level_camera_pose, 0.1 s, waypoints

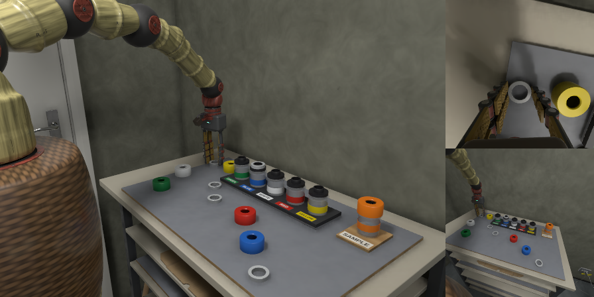R -46 476 1324, 0 100 1, 77 0 -64, 43. Base. Camera 1360, -1 31 95, 100 3 0
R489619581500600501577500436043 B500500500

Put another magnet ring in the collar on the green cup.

R489619581500600500577500437036 B500501500
